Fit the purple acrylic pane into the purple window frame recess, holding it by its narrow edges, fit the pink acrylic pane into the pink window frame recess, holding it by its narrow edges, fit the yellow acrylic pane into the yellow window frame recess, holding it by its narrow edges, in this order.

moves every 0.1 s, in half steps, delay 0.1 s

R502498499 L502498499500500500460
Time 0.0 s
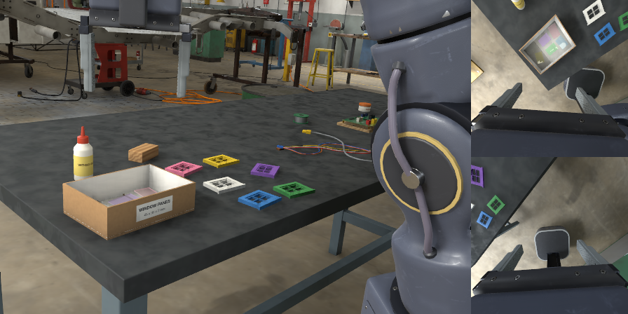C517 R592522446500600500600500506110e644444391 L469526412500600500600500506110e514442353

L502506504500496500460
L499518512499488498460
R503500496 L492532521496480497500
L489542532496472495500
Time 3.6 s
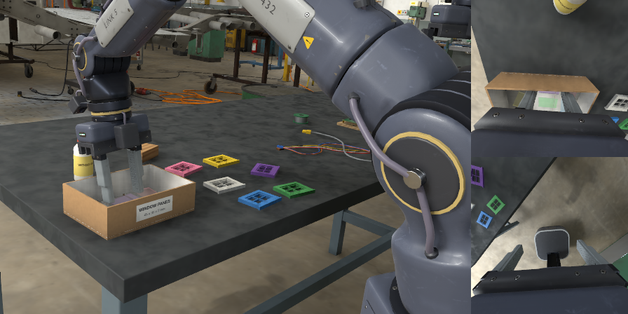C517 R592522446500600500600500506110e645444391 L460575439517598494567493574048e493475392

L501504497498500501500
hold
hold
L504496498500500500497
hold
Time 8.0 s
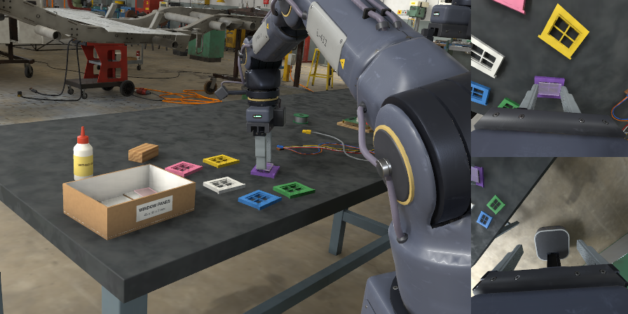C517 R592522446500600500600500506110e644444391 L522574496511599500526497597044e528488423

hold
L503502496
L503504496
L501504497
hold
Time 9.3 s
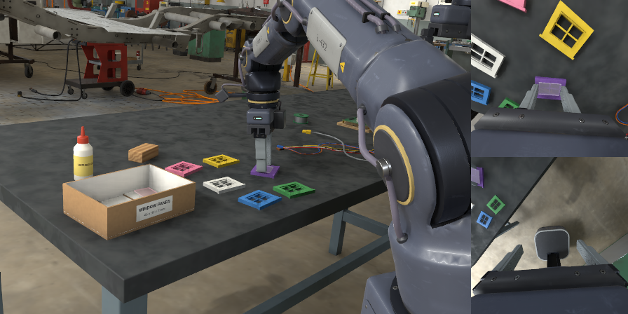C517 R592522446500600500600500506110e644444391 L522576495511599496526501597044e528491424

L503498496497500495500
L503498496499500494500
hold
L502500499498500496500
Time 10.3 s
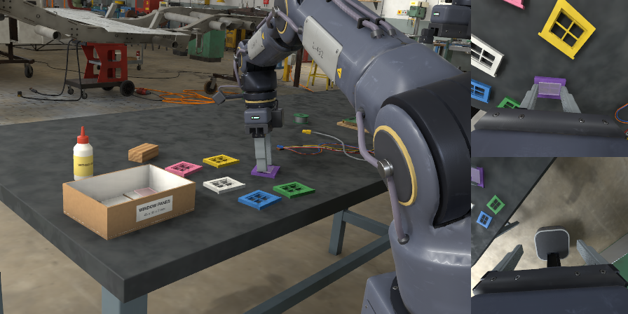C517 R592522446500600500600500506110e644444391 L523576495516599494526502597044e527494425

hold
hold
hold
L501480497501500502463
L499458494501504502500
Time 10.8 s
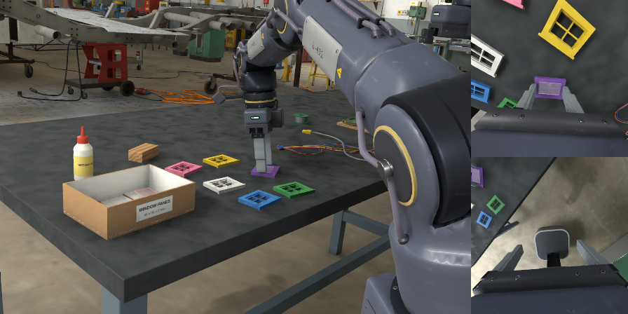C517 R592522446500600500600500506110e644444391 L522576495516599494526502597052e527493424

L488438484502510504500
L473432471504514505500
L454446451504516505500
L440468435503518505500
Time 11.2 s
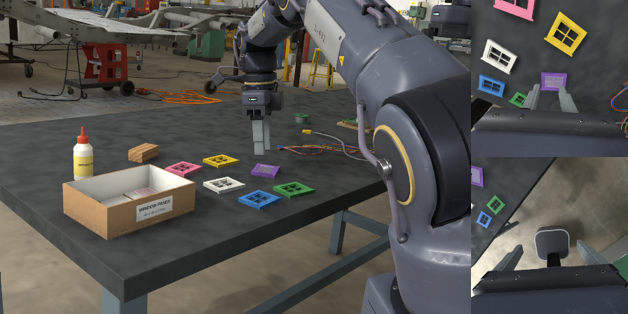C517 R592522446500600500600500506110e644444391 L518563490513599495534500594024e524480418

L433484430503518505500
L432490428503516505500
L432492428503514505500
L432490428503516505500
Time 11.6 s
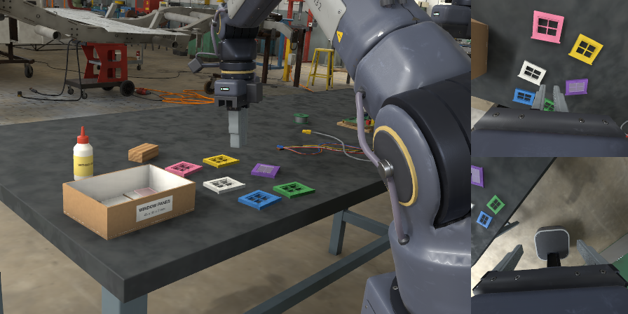C517 R592522446500600500600500506110e644444391 L503560475508600496546500589015e517468407

L431490429503516505500
L433492430502514504500
L433498430503516505500
L437506433504516505500
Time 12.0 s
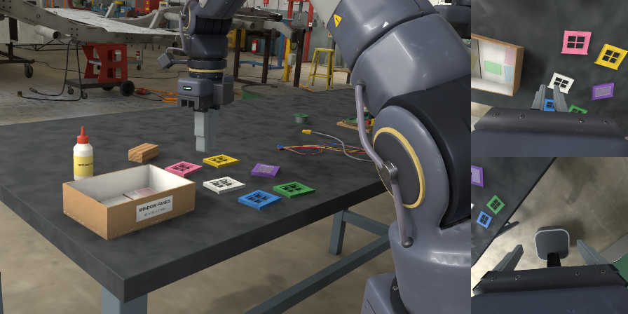C517 R592522446500600500600500506110e644444391 L488559459504600498556499583015e511461396

L450524446504516505500
L465542464503516505500e475510490
L485542483502510504500
L497532493501506502500
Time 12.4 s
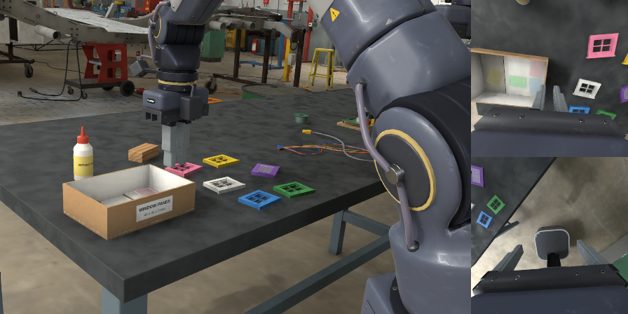C517 R592522446500600500600500506110e644444391 L478566449501600500565499576015e506462392

L501516497
hold
L501498497501500502500
hold
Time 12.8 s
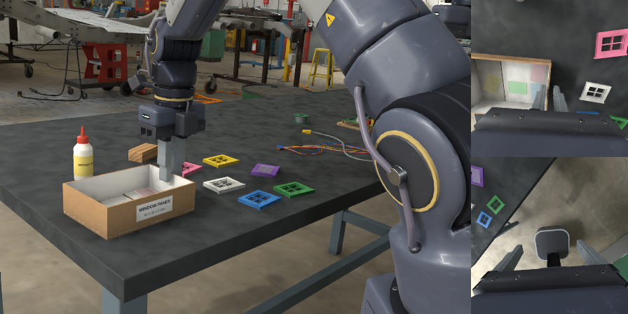C517 R592522446500600500600500506110e644444391 L478569449500600501567499574015e506462392

hold
L504482498
L504472498498500501500
L504500498
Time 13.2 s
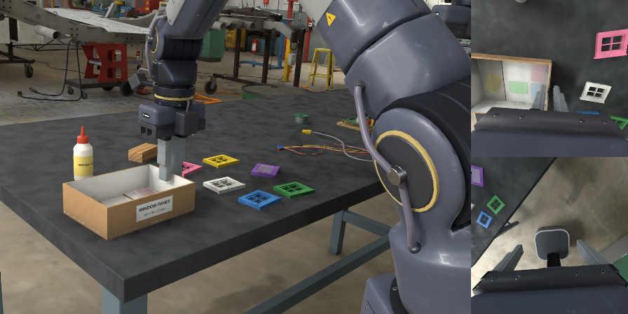C517 R592522446500600500600500506110e644444391 L478567449500600501567500574015e507461392

L503536501
L502544499
L502534499
L504518498
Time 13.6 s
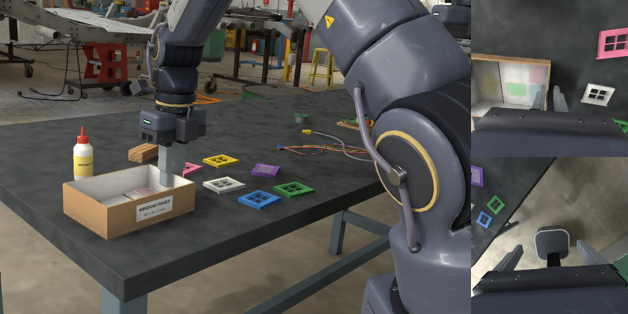C517 R592522446500600500600500506110e644444391 L478573449499600500567501574015e505465395

hold
hold
hold
L503500501
L504502503
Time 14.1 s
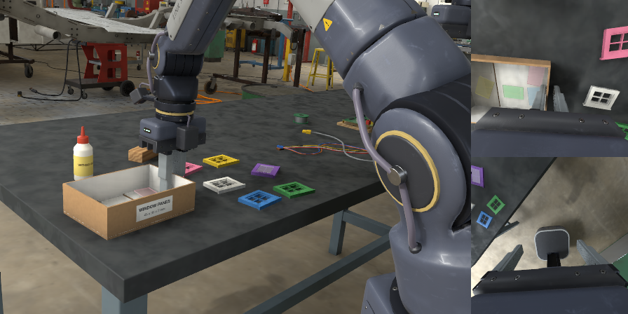C517 R592522446500600500600500506110e644444391 L478575449499600500567500574015e505465396

L503504501
L502504499
L498502501
L495500503
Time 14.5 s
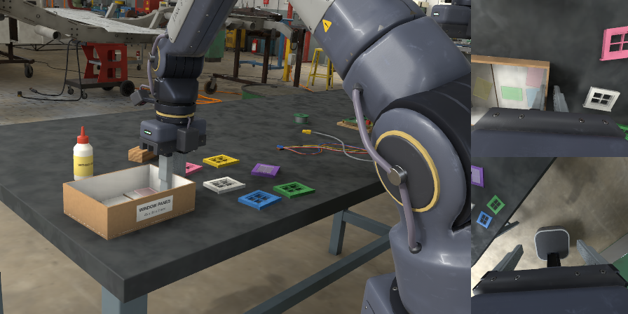C517 R592522446500600500600500506110e644444391 L478576450499600500567500574015e505466396

L495498498
L496496491
L497496488
L496498491
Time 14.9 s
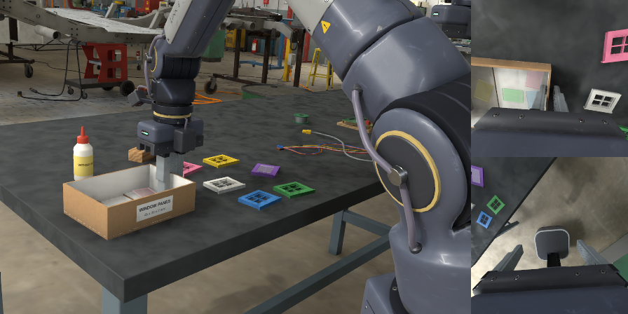C517 R592522446500600500600500506110e644444391 L477576449499600500567500574015e504466396

L496498506
L497498521
L492498526
L486498518
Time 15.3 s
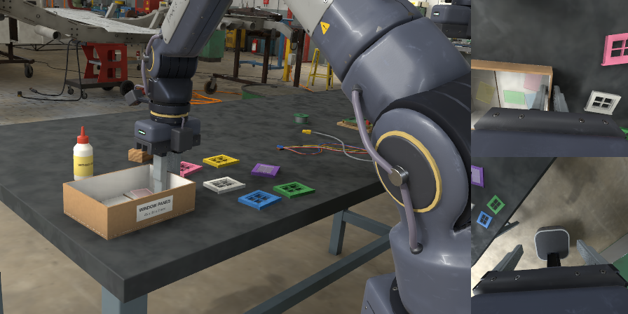C517 R592522446500600500600500506110e644444391 L475576452499600500567500574015e504468398

L487498504
L493496495
L495496489
L497498488
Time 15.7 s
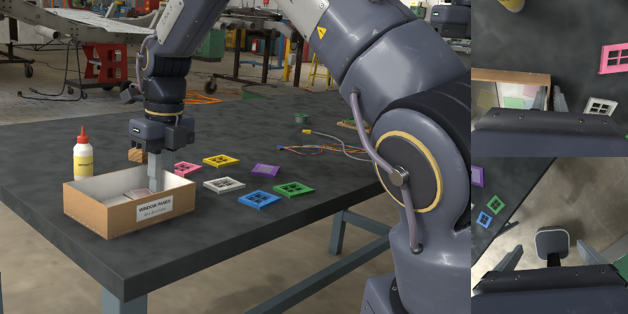C517 R592522446500600500600500506110e644444391 L473576453499600500567500574015e503469398

L499496494
L502492499
L505486502
L505482502
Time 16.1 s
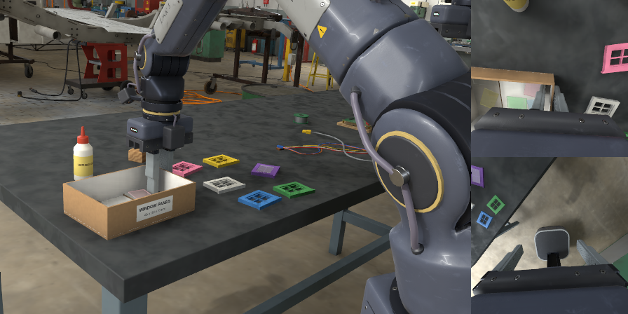C517 R592522446500600500600500506110e645444391 L472575452499600500567500574015e503469397

L505480502
L504480500
L504486498
hold
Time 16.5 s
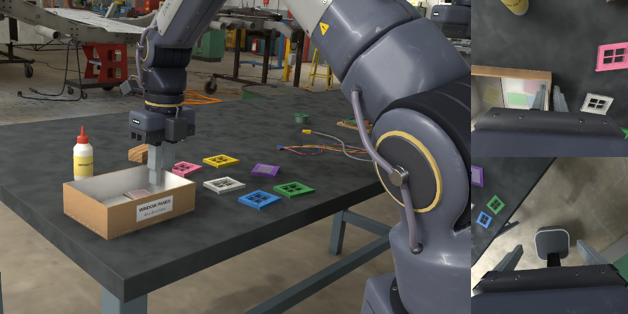C517 R592522446500600500600500506110e644444391 L473572453499600500567500574015e504467396

L502496499
hold
L502494499
L502480499
L501460497502500499520
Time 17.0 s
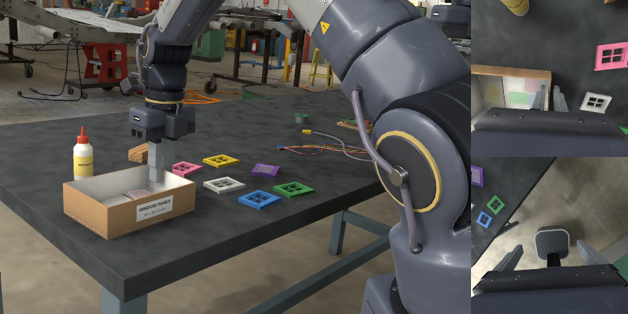C517 R592522446500600500600500506110e644444391 L473571453499600500567500574015e504466396

L500436496500506500500
L498428492500514500500
L488464475500518500500
L475508457499518498500
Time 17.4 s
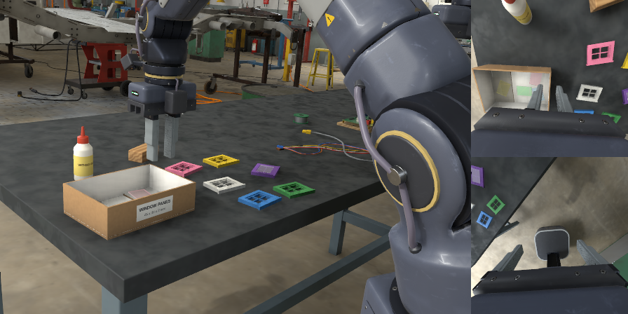C517 R592522446500600500600500506110e644444391 L472558452499600501572500569035e505461390

L476522458499514498500
L484516472500510500500
L496508487
hold
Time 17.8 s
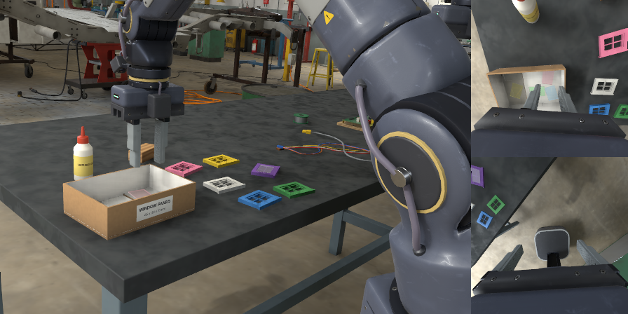C517 R592522446500600500600500506110e644444391 L467562444500600500578500562035e503461388

hold
hold
L501512497500502500500
L500528496500506500500
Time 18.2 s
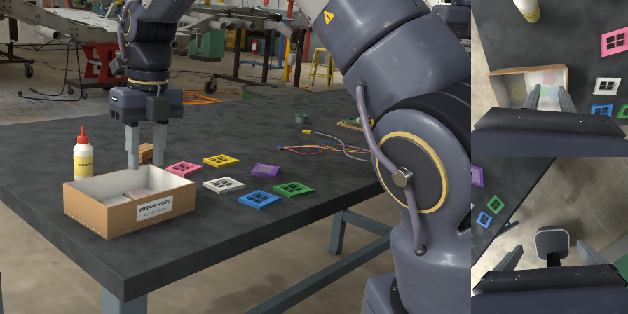C517 R592522446500600500600500506110e644444391 L467563444500600500579500562035e502462388

L501542497
L501548497
L501540497
L501524497
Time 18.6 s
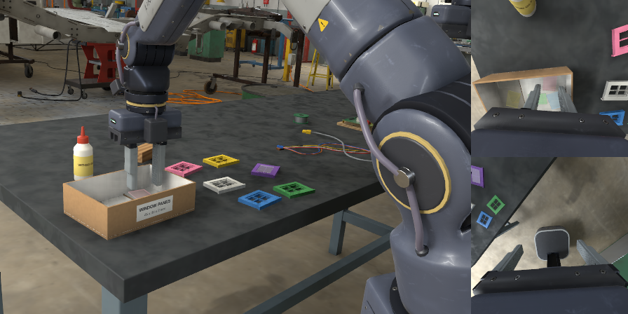C517 R592522446500600500600500506110e644444391 L467573444500600500580500560035e500466391

L504512498
hold
hold
hold
L501502497
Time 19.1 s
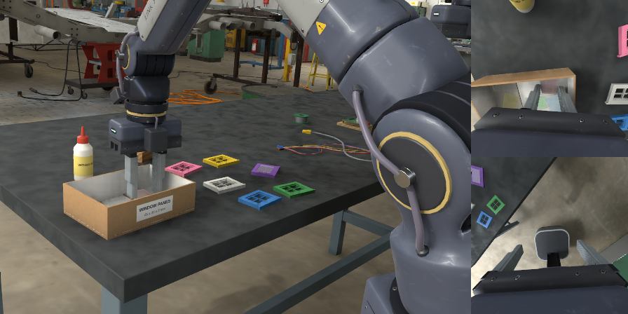C517 R592522446500600500600500506110e645444391 L467575444500600500580500560035e500467392

L501506497
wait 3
L502498499
L502498499500500500497
hold
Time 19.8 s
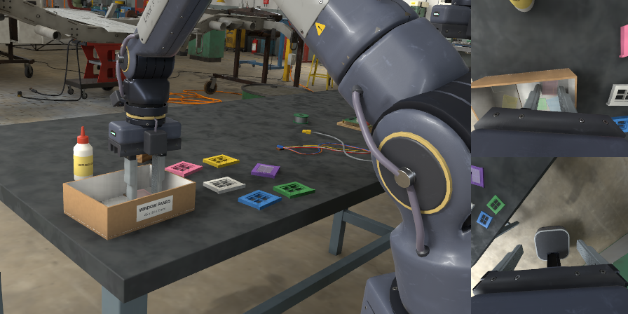C517 R592522446500600500600500506110e644444391 L467576444500600500580500560035e499467392

hold
L502498499501500502497
hold
L502498499500500500497
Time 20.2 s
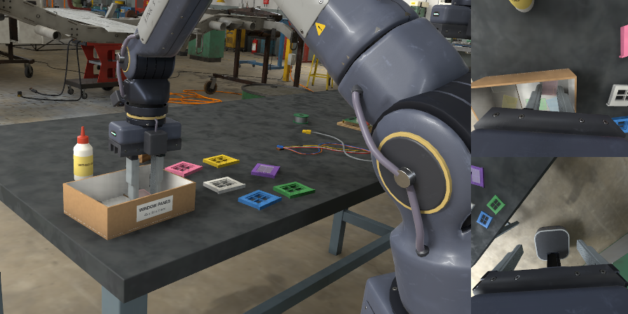C517 R592522446500600500600500506110e644444391 L467576444500600500580500560030e500467392

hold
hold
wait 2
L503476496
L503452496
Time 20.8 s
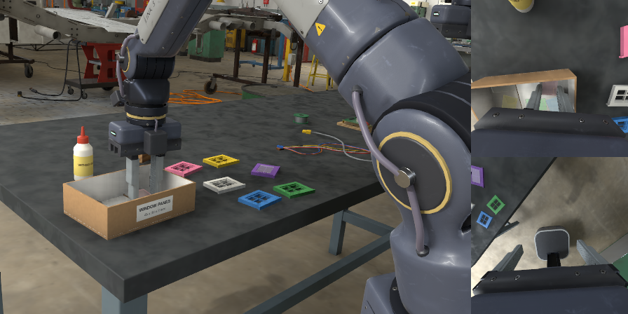C517 R592522446500600500600500506110e644444391 L467576444500600500580500560029e500466392

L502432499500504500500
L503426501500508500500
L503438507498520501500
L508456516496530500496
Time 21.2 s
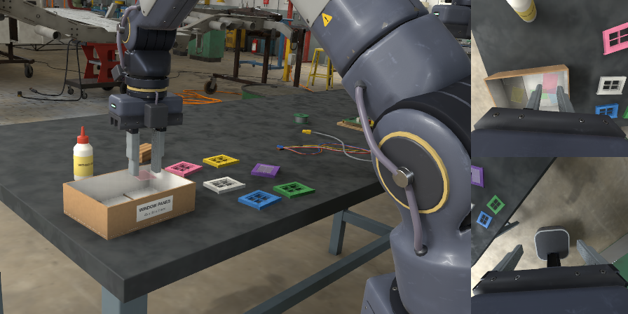C517 R592522446500600500600500506110e644444391 L467561444500600500583500556027e503461387

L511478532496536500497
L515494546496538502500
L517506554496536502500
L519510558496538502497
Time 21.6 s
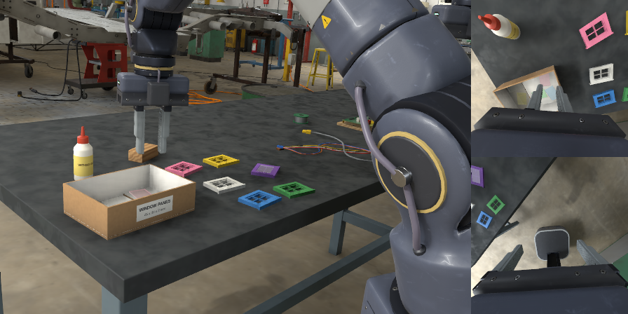C517 R592522446500600500600500506110e644444391 L470558452499600497595502532024e503465393

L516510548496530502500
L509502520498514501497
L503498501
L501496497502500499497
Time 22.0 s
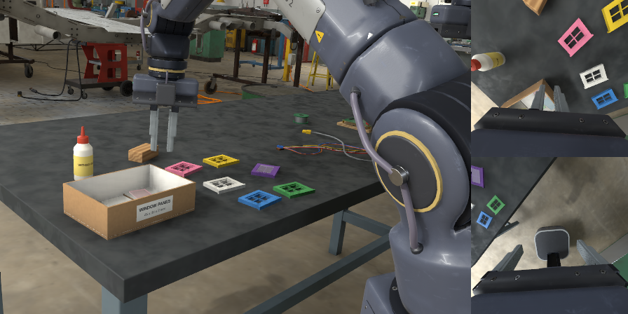C517 R592522446500600500600500506110e645444391 L472560461498600495599503515018e503469398

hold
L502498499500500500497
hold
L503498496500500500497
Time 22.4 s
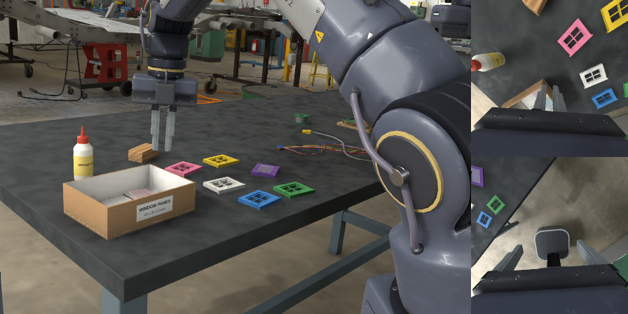C517 R592522446500600500600500506110e645444391 L472560461498600495599502514012e503470398

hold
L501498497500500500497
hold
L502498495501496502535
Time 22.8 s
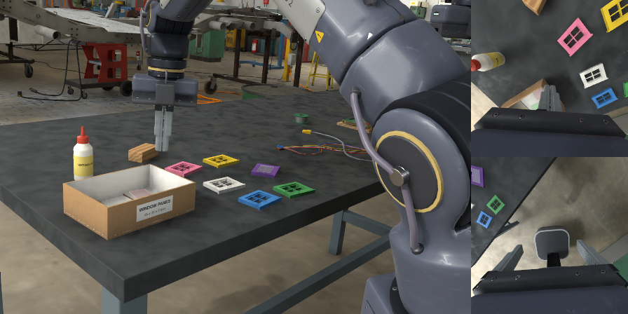C517 R592522446500600500600500506110e644444391 L472560461498600495599502514000e503470398

L500498487503490501500
L496500478502482499500
L491504467502474499500
L490504460504470500500
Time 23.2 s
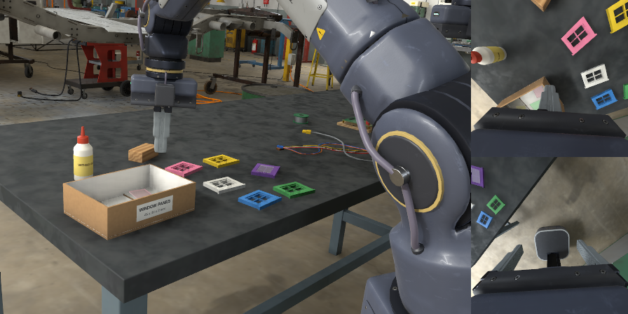C517 R592522446500600500600500506110e644444391 L471560457499600496597502525010e503467395

L490504456504466500500
L490504456504466500500
L492504460504470500500
L493502468502474499500
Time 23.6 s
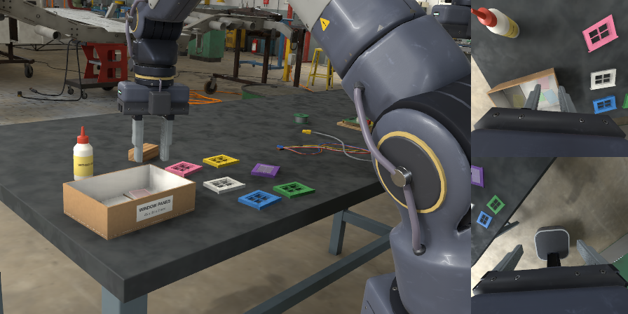C517 R592522446500600500600500506110e644444391 L468562448499600499588501548035e502462389

L497500479500482500500
L499500489500492500500
L501500493
hold
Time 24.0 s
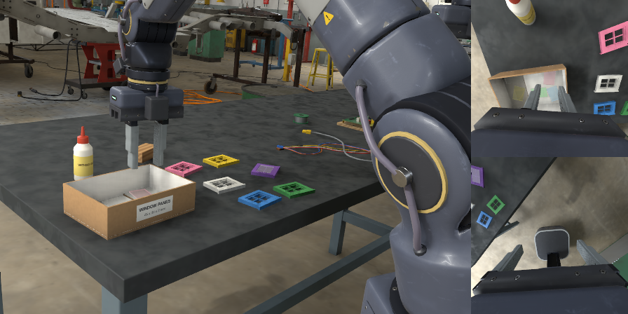C517 R592522446500600500600500506110e644444391 L467562444500600500582500558035e502462388

hold
hold
L502512499
L504530498503500501500
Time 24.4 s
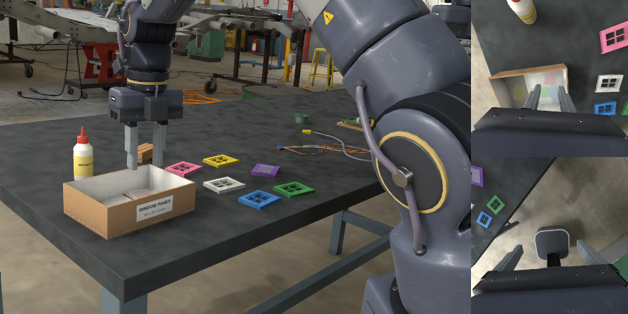C517 R592522446500600500600500506110e644444391 L467564444500600500582500557035e502462388

L504542498
L502544499
L502536499
L501524497
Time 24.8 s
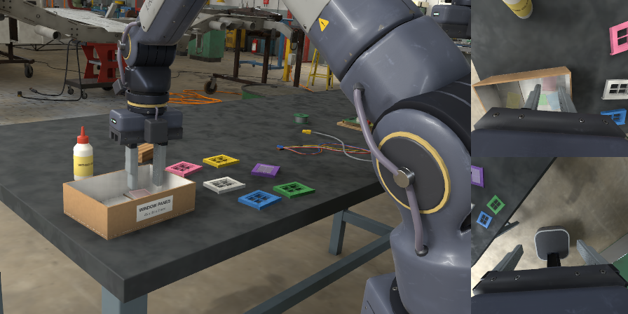C517 R592522446500600500600500506110e644444391 L467573444500600500582500557035e500466391

L503512496
hold
L502496499
hold
hold
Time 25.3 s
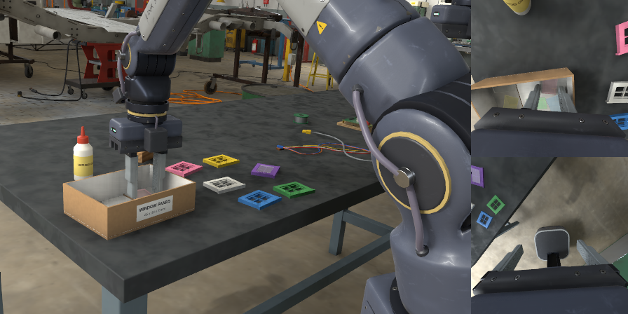C517 R592522446500600500600500506110e645444391 L467575444500600501582500557035e500467392

hold
L502502499
L502506499499498498500
L501506497
L501500497500500500500
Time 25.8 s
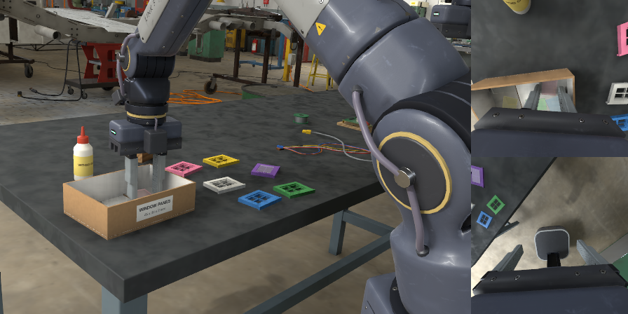C517 R592522446500600500600500506110e644444391 L467576444500600500581500558035e500468392

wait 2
L504498498
L504498498500500500497
hold
L501498497500500500496
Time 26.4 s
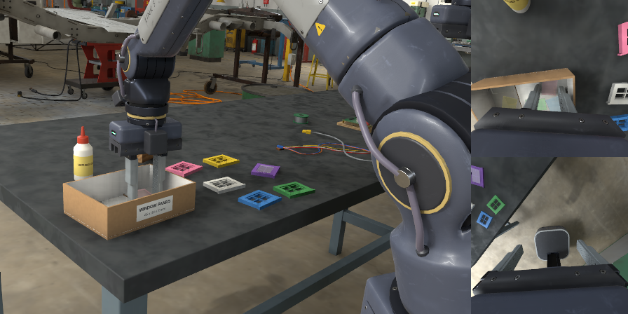C517 R592522446500600500600500506110e644444391 L468576444500600500581500558032e500467392

L501498497500500500497
hold
L502498499500500500497
hold
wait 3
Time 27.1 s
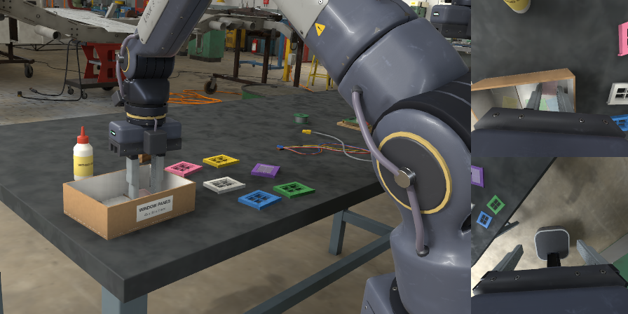C517 R592522446500600500600500506110e644444391 L467576444501600500581500558029e500468392

L505488496
L506474495
L505458496
L503446496501502502500
L502438499498508501500
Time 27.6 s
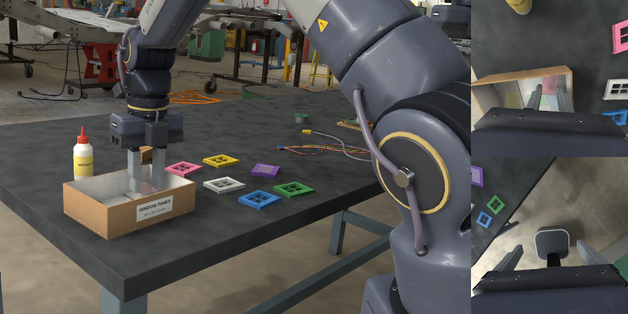C517 R592522446500600500600500506110e644444391 L468570444500600500582500558029e502463389

L502438504498516501500
L503452516498524501500
L507468528496532500500
L513488540496534500500
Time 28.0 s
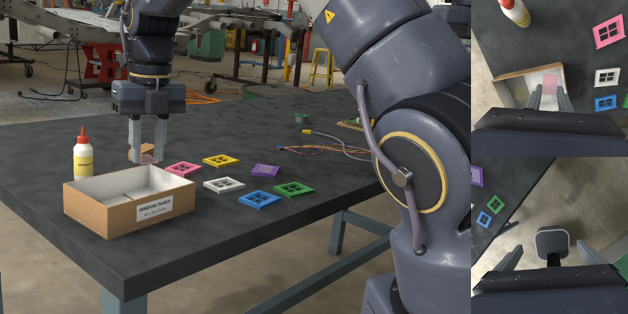C517 R592522446500600500600500506110e644444391 L468558446500600499589501545029e503461388

L514502549496534502500
L516508552496534502500
L520510555496534502500
L519512558496536502500
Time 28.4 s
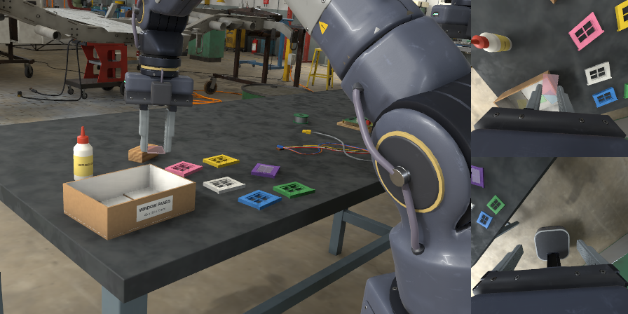C517 R592522446500600500600500506110e644444391 L471559458498600496598502520029e503468397

L517510554498534501500
L516510552498534501500
L515510550497534504500
L517510550497534504500
